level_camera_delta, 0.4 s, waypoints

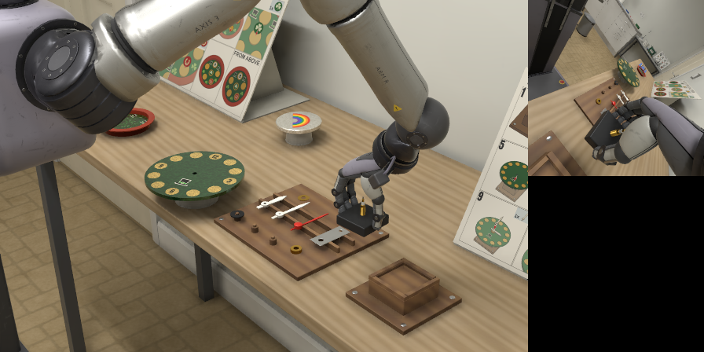R 117 639 1079, 0 100 1, -68 -1 74, 51, tips 12 5 104, 18 68 105, 3 69 105, -10 69 102. Base. Camera 747, -2 47 88, 100 4 0

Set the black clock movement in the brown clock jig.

R552532432500508500486t501524497i500487498m500492499r500497500 B500500500
